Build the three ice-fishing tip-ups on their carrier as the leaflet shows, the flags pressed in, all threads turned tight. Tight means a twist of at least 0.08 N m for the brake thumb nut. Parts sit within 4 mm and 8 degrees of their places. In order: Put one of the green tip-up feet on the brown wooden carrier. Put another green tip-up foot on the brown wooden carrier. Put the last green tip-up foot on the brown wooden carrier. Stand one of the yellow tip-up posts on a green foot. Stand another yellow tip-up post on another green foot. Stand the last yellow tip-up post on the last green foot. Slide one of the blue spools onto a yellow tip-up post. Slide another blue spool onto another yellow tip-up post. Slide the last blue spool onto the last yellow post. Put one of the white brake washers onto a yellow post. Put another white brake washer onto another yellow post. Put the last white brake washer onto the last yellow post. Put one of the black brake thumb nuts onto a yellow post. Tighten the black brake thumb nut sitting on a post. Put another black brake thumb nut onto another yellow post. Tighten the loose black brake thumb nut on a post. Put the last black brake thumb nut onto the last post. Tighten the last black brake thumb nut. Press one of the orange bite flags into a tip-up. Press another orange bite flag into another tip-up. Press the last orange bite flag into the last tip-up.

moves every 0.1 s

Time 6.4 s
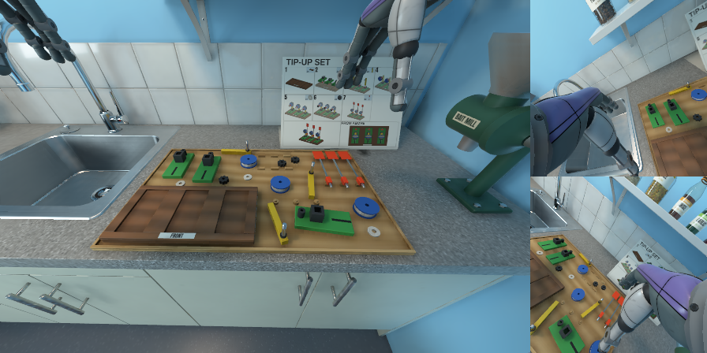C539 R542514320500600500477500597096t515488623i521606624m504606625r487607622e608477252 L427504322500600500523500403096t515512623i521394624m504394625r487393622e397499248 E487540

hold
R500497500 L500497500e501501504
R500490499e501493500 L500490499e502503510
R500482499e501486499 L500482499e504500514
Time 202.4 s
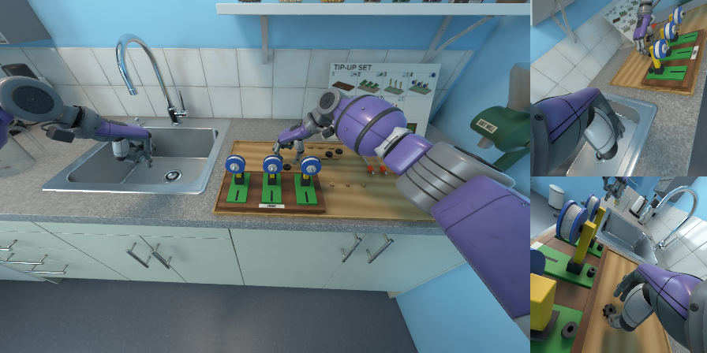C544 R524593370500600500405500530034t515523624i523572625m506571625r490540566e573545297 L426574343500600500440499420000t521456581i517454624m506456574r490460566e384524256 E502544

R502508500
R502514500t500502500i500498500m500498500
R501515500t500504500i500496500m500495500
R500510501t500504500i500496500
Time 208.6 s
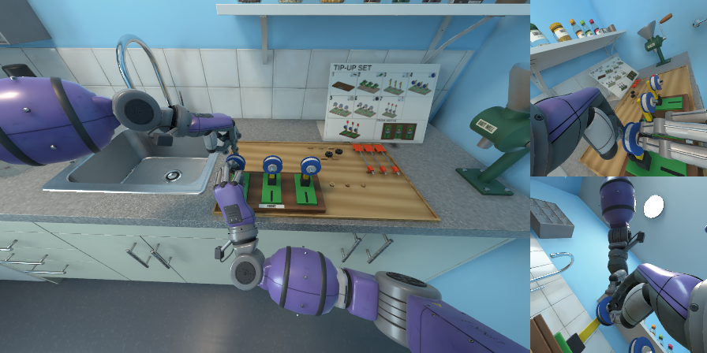C544 R485573334504498600471404499018t514529624i523563625m506562625r490542556e566592267 L485568347533594513426534442000t521456580i517454624m506456574r490460566e396524278 E502544

R499500499502499532500t501504499i500498499m500498499 L500505500
R500499500501500521500t500499500i500501500m500501500r500499500 Li500498501
R500499500500500516500i499502500m500502500r500499500
R500500500500500515500t500499500i500503500m500502500
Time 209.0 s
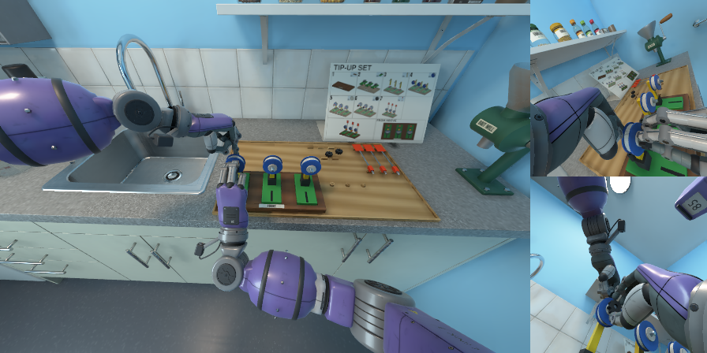C544 R485573334504497600503400497022t514527624i523565625m506563625r490542556e555595265 L485568347533594513426534442000t521456581i518453624m506456574r490460566e396524278 E502544

R500500500501500515500t501499500i500503500m500503500 Li499498501
R500500500501500514500t501496500i500504500m500506500r500500502
R500501501500500508500t501496500r500499505
Rt501498500i500502500m500504500r500498506
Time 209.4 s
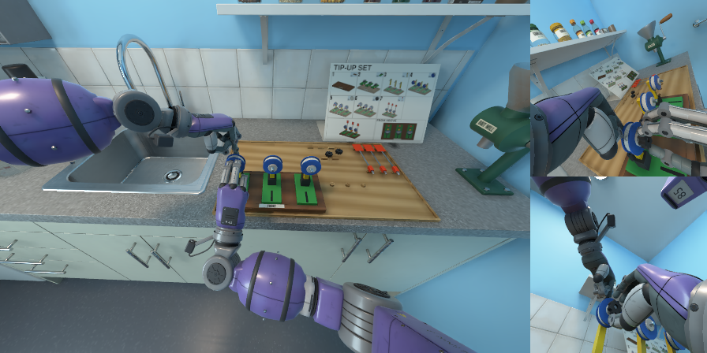C544 R485573334505497600519402496031t515523624i523569625m506569625r490541559e550596264 L485568347533594513426534442000t521456581i517452624m506456574r490460566e397524278 E502544

Rr500499506
R500500500t500501500r500500505
hold
Rr500500502
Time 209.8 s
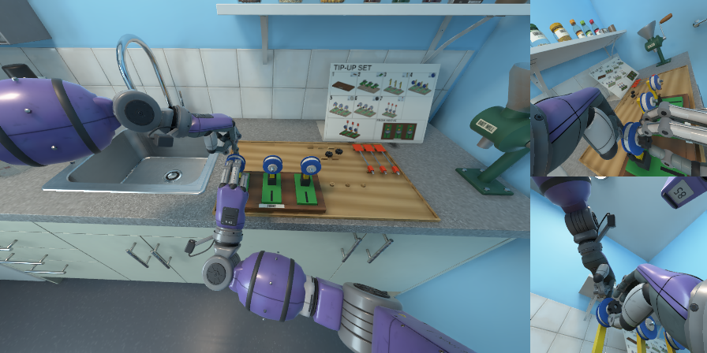C544 R485573334505497600519402496031t515524624i524569625m506570625r490541565e550596264 L485568347533594513426534442000t521456581i517453624m506456574r490460566e397524278 E502544

R500500501
R500500503500500501500 L500505500
R500500505500500497500 L500507500
R499500504499500479500e521495509 Li499498501
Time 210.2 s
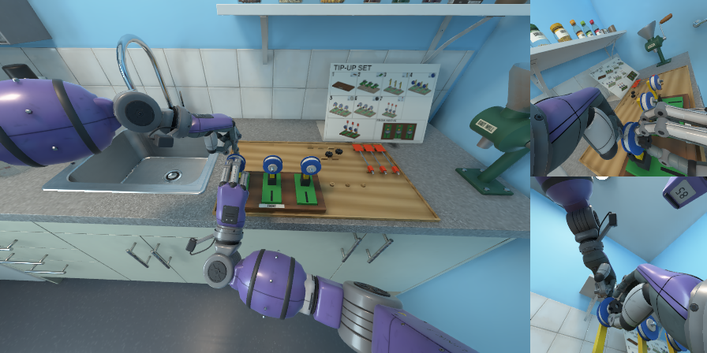C544 R485573335505497600517402496031t515524624i524569625m506570625r490540566e550596264 L485568347533593513426534442000t521456581i517452624m506456574r490460566e397524278 E502544

R500501502498501460500e539492511
R501501501498502452500
R500500501498501451500 Li500499500
R500500501497501451500e540483509 Li500499500
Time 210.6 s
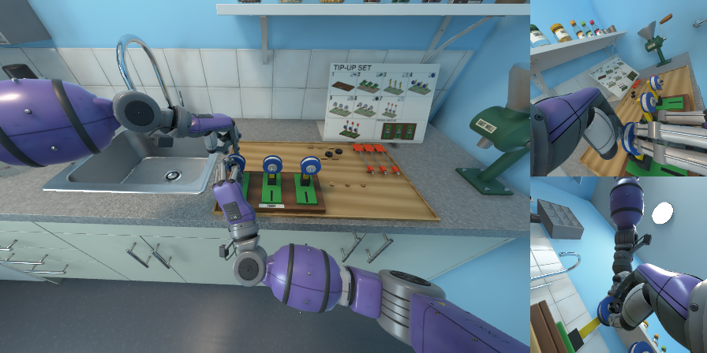C544 R485573335505497600447415500031t515524624i524569625m506570625r490540566e567592268 L485568347533593514426534442000t521456581i517452625m506456574r490460566e396524278 E502544

R500500500497501451500 L500507500499501501500i500500499
R500500500498501450500e529476516 Li500501500
R500500501498501452500e521470525 Li500500501
R500499501498501450500
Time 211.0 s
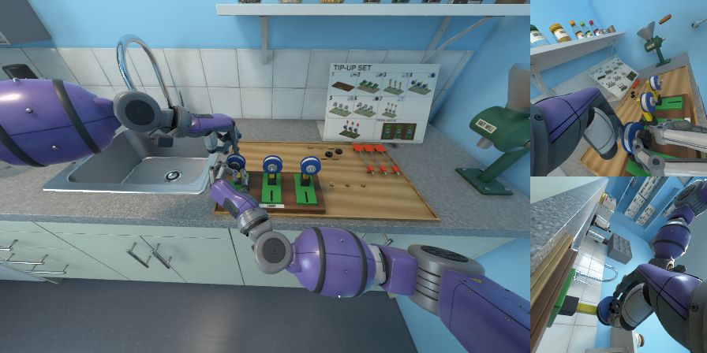C544 R485573335505497600404473504031t515524624i524569625m506570625r490540566e579582275 L485568348533593513426534442000t521456581i517452625m506456574r490460566e397524278 E502544

R500500501498501451500e504455536
R500501501497501451500
R500501501497502451500t500503500i500497500m500497500e483449537
R500502500497502450500t500505500i500495500m500495500 L499507499
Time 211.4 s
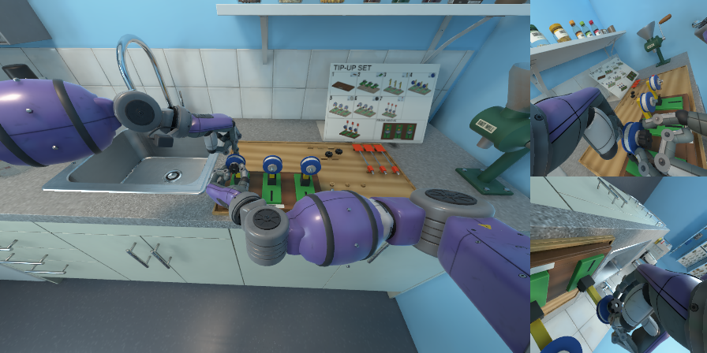C544 R485573335505496600410543506028t515525624i524568625m506568625r490540566e577561290 L485568348533593513426534442000t521456581i517453624m506456574r490460566e397525278 E502544

R500502501497502451500m500495500 Li499498501
R500500501497502450500t500504500i500496500m500495500e460455523
R499500500497502456500i500499500m500499500 L500507500
R499500501497502473500t500506498i500497499m500498499r500500498
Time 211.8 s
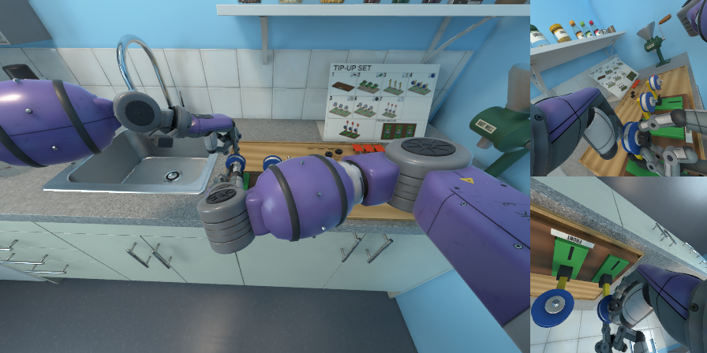C544 R485573335504495600457590506021t515529625i524565626m506564625r490540566e563544300 L485568347533593513426534442000t521456581i517451625m506456574r490460566e397525278 E502544

R500501501498501497500t500507498i499496499r500500497
R500501501500500525500t500508498i499494499m500496499r500500497 Li500501500
R500501501502499546500r500500497
R500501501503498556500t501508498r500500497e544547475
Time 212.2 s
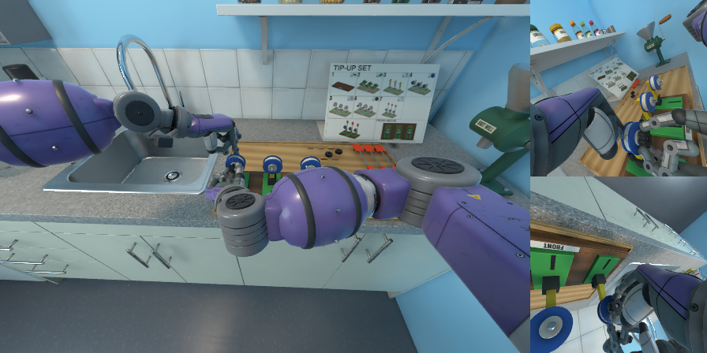C544 R485573335506497600424565506019t514529624i524563626m506563625r490540562e569550297 L485568347533593513426534442000t521456581i517452625m506456574r490460566e396525278 E502544

R500500501503498557500t502509498i500497499r500500497
R500500500503498557500r500501497
R500500501503497558500e517560455
R500501501504497558500i499496499r500501497e503556454 Li500499500
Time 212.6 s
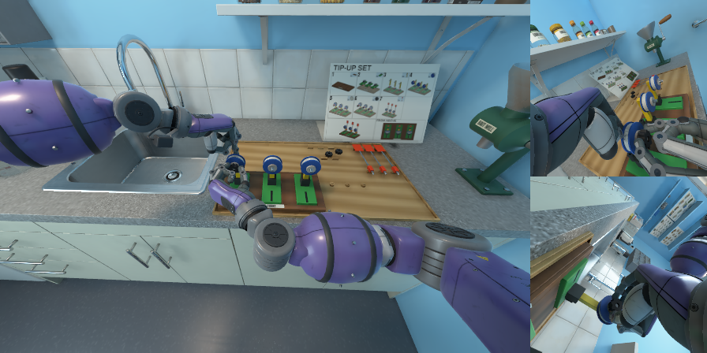C544 R485573335506498600401485505019t515529624i524563625m506563625r490541558e580573282 L485568348533593513426534442000t521456581i517452625m506456574r490460566e396525278 E502544

R500501500504498556500e489549458
R500501500504498555500e478539467
R500501500504498557500r500501499
R499501500504498556500e460522486
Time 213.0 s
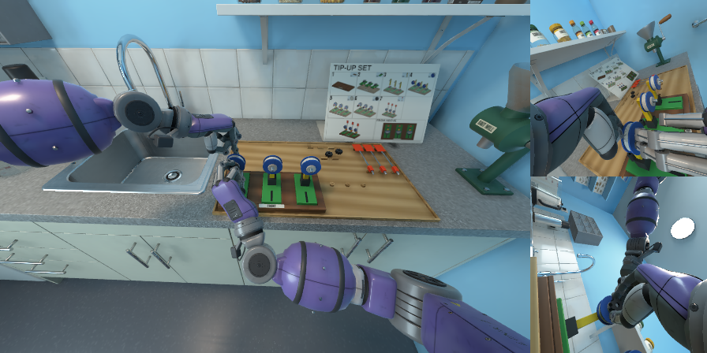C544 R485573335505498600443418502019t515530624i524564626m506563625r490542556e572591267 L485568348533593513426534442000t521456580i517453624m506456574r490460566e396525278 E502544

R499501500504498557500t501506499i499497499m500498499
R499500500503498557500t500502500i500499500m500499500
R499500500503498551500t500499500i500501500m500501500r500499501
R499500500502500532500t500499500i500502500m500501500
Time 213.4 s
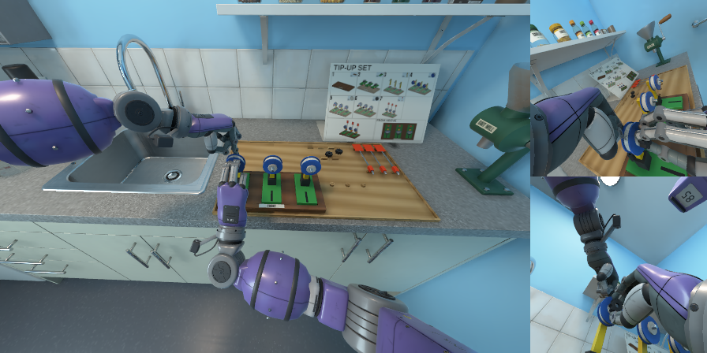C544 R485573335504497600516401496022t514528624i524565626m506564626r490542556e552596263 L485568347533594513426534442000t521456580i517453624m506456574r490460566e397525278 E502544

R500500501t501498500i500502500m500502500
Rt501498500i500503500m500503500
R500501501500500500500t501497500i500504500m500504500
hold
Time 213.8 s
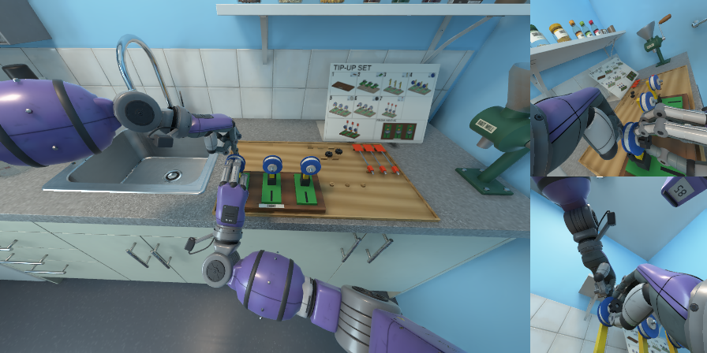C544 R485573335505497600520402496028t514525624i524569626m506568626r490542557e549597263 L485568347533594513426534442000t521456580i518453624m506456574r490460566e396525278 E502544

Rm500503500r500499503
Rr500499505
Rr500499506 Li499497501
Rr500500505
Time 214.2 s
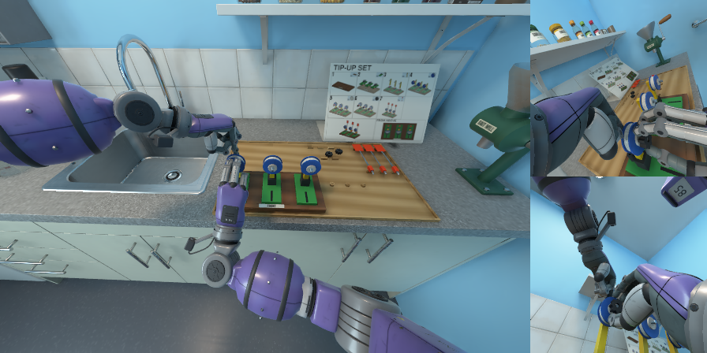C544 R485573335505497600520402496031t514524624i524570626m506570626r490540562e549597263 L485568347533593513426534442000t521456580i517453624m506456574r490460566e396525278 E502544

Rr500500504 Li499496501
R501501502 Li499496501
hold
R500500501r500500501 Li499495501
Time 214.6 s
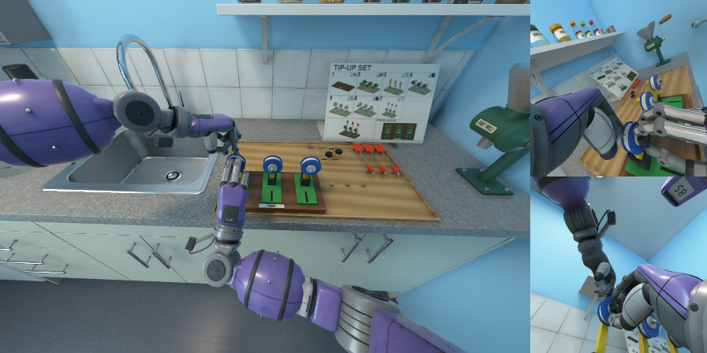C544 R485573335505497600520402496031t514524624i524570626m506570626r490540566e549597263 L485568347533593513426534442000t521456580i517452624m506456574r490460566e396525278 E502544

hold
hold
hold
R500500501499500497500
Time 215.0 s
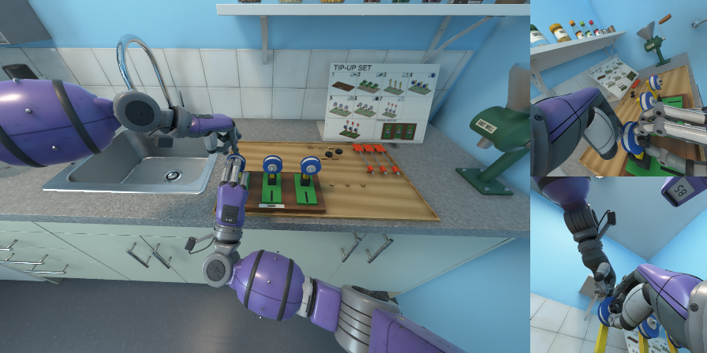C544 R485573335505497600519402496031t514524624i524570626m506570626r490540566e549597263 L485568347533594513426534442000t521456580i517452625m506456574r490460566e397525278 E502544

R500501501499500481500e520497506 Li499495501
R500501501498501462500 Li499494501
R501500501498502453500
R501500500498501451500e545488508
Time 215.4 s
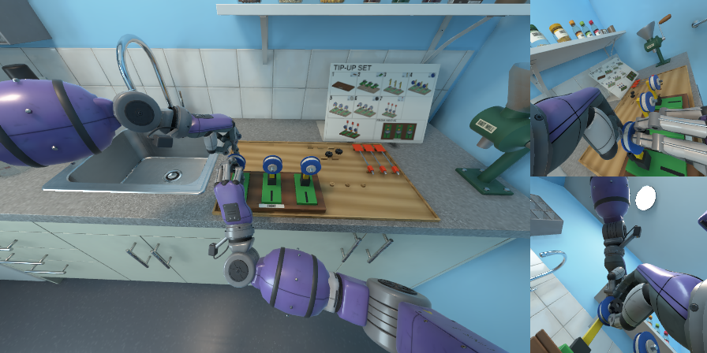C544 R485573335505498600465406500031t514524624i524570626m506570626r490540566e561595265 L485568347533594513426534442000t521456580i517452625m506456574r490460566e396525278 E502544

R500500500498501451500 Li499494501
R500501501498501451500e535484509 Li499493501
R500500501498501451500e529479515
R500499501498501451500e523472523
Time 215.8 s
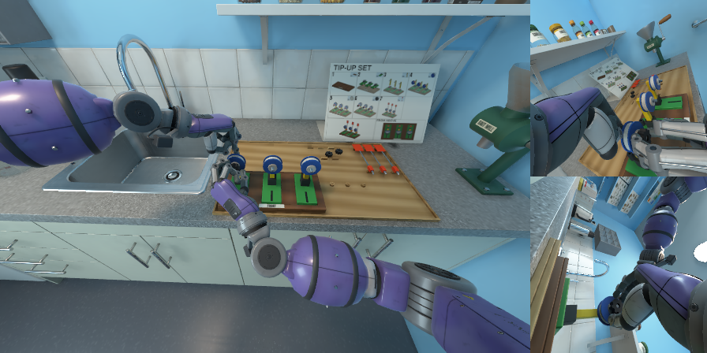C544 R485573335505497600412453503031t514524624i524570626m506570626r490540566e577588270 L485568347533594513426534442000t521456580i517451625m506456574r490460566e396525278 E502544

R500500501498501452500e515464532 Li498493501
R500501501497501451500
R500502501497502450500e497451540 Li498492501
R500501501497502449500t501503500i500496500m500497500
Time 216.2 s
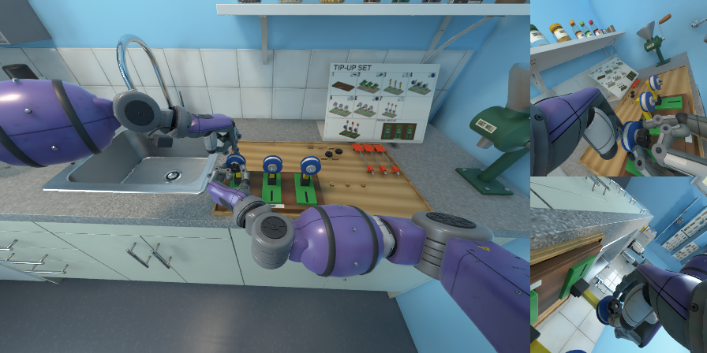C544 R485573335505496600403524506031t514524624i524569626m506570626r490540566e580570285 L485568347533594513426534442000t521456580i517451625m506456574r490460566e396525278 E502544

R500502501497502451500t501505500i500494500m500494500
R500502500496502451500t500505500i500494500e469453531 Li498492501
R500501500496502451500t500505500m500495500
R500500501497502455500t500503499i500498499m500499499r500500499
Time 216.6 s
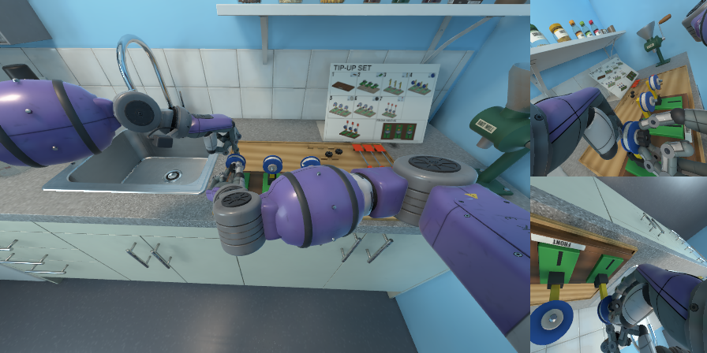C544 R485573335504496600444583506021t515528625i524564626m506564626r490540566e567550298 L485568347533594513426534442000t521456580i517450625m506456574r490460566e396525278 E502544

R499500501498501472500t500507498i499496499m500498499r500500497
R499501501499501494500t500507498 Li498492501
R500501501500500523500t500508498i499494499m500496499r500500497
R500501501501499545500r500500497
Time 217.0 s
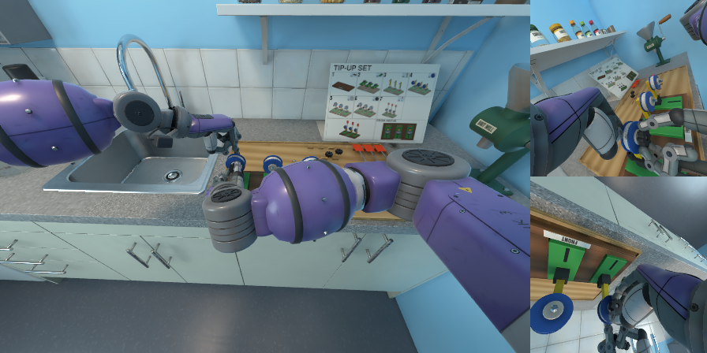C544 R485573335505496600447585506019t515529624i524563626m506563625r490540563e564548299 L485568347533594513426534442000t521456580i517450625m506456574r490460566e397525278 E502544

R500501501502498555500t500509498e544545474 Li498492501
R500500500503498557500t501509498r500500497
R500500500503498558500e528557459 Li498491502
R500500500503497557500r500501497
